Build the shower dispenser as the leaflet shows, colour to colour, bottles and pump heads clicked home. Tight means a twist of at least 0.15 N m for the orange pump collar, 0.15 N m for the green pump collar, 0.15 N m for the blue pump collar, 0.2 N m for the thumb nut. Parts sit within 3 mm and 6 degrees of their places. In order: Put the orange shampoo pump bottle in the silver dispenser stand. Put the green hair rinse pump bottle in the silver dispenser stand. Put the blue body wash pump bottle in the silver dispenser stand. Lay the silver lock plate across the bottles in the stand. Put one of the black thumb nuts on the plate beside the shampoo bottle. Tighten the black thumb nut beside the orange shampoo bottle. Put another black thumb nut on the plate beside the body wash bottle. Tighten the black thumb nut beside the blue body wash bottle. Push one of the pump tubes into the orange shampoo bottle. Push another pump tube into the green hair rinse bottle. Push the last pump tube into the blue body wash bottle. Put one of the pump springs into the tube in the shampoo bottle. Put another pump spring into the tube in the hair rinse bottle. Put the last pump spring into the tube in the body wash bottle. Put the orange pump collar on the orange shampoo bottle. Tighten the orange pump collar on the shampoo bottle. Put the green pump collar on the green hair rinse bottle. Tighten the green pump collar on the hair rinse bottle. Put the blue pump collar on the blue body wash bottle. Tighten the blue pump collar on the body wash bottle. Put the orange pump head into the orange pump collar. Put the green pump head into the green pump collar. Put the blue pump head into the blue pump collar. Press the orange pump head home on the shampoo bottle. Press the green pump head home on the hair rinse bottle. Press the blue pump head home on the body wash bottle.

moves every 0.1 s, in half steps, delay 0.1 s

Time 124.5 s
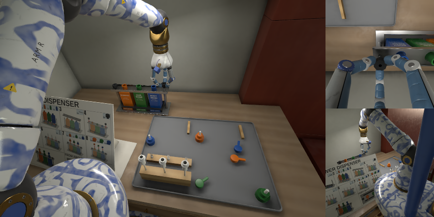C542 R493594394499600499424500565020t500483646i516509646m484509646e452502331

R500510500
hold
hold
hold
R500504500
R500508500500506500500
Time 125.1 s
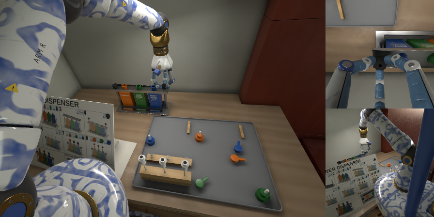C542 R493596394499600499424500565020t500483646i516509646m484509646e452503331

R500508500500534500500
R499504498500568500500
R499502498500598500500e478512510
R499502498500614500500
R498502501500622500500
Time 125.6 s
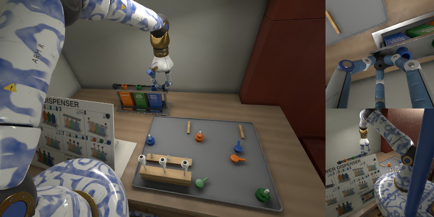C542 R493597393499600500458500591020t500482646i516508646m485510646e450504333

R498502501501624502500
R498502501501624502500e474516510
R497500499500622500500
R498500501500622500500
R498500501500622500500
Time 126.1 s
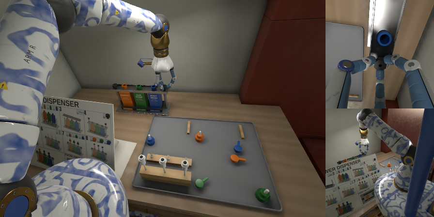C542 R493597393498600501563500578020t500482646i516508646m484510646e443508335

R498500501500622500500e474522510
R498500501500624500500
R498500501500624500500
R500500500502624499500
R498500501502622499500i483493491m514490492e478524508
